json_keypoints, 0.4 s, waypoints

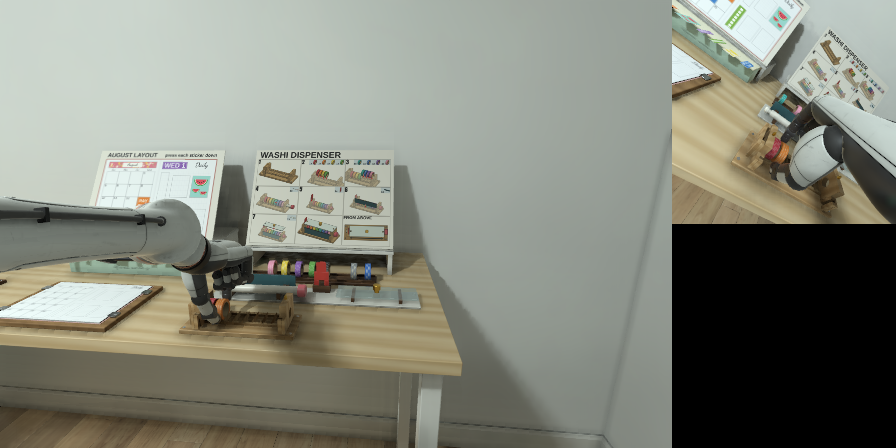R 596 63 825, 27 2 -96, 96 8 27, 27, tips 21 33 176, 21 99 178, 9 64 89, -14 61 80, -31 60 72. Base. Camera -17 -298 1169, 95 18 -25, 18 -98 -1
{"arm": {"points": [564.0, 61.3, 940.6, 573.9, 61.4, 818.8, 618.7, 65.0, 831.3], "thumb": [21.3, 33.4, 175.9], "index": [21.4, 98.8, 177.7], "middle": [9.4, 64.0, 89.3], "ring": [-14.1, 61.4, 79.7], "little": [-31.0, 59.6, 72.5]}, "base": [0.0, 0.0, 0.000]}

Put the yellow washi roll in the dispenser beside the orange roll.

{"arm": {"points": [564.7, 62.1, 957.6, 574.0, 61.6, 835.7, 619.1, 65.3, 848.2], "thumb": [21.3, 31.1, 175.9], "index": [21.4, 100.2, 177.7], "middle": [9.4, 60.9, 102.0], "ring": [-14.0, 59.6, 85.9], "little": [-29.3, 54.9, 80.3]}, "base": [0.0, -0.3, 0.001]}
